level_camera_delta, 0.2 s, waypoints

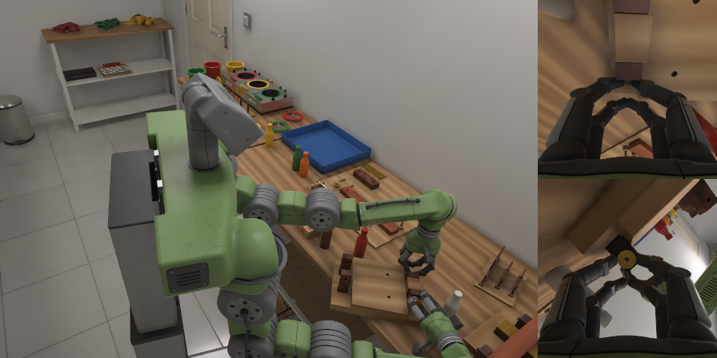R 463 884 652, -3 25 97, -73 -66 15, 23, tips 18 -20 146, 18 19 146, -18 8 144, -18 -7 144. L 474 892 775, -1 100 0, -98 -1 19, 6, tips 19 11 144, 18 -11 145, -18 -4 146, -18 5 145. Base. Camera 961, 2 59 80, 100 -4 0

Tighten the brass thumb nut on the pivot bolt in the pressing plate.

R492497501490500452503t500498500i500501500m500502500r500498500 L499500500500500500494t499463473i499552446m500552442r500448444 B500500500
